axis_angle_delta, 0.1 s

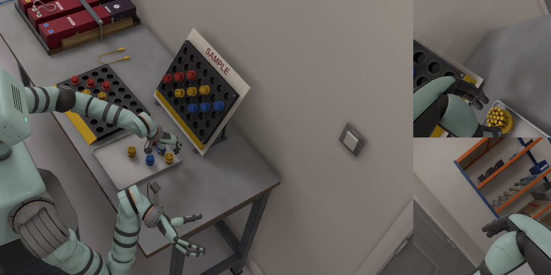R 387 -424 1233, 89 -45 -8, -46 -89 0, 81, tips 13 -10 103, 18 89 104, 3 90 105. L 594 79 865, 3 -1 -100, -97 23 -3, 37, tips 13 -14 104, 20 -64 105, 5 -64 105. Base. Camera -73 -952 2491, 40 49 -78, 85 -52 11

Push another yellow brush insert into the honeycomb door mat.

right position: 0.0 0.0 0.0
left position: 0.2 0.0 -2.0; rotation: 0.27 -0.96 0.05 0.2; gripper: 3.5; thumb: 0.0 -0.2 0.0; index: 0.0 0.0 0.0; middle: 0.0 0.1 0.0
base: 0.0 0.0 0.0
